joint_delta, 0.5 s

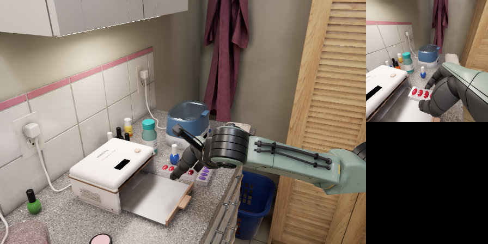R joints -29 19 88 -49 -90 118, 687 116 89, 60 6 -80, 10 -100 -1, 18, tips 19 30 148, 20 80 150, 8 54 77, -13 51 69. Torso joints 703. Camera 403 689 552, 38 -81 -44, -91 -42 -1

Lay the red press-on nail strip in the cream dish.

R663348726681667183485t501513498i502487497m500500500r500500499
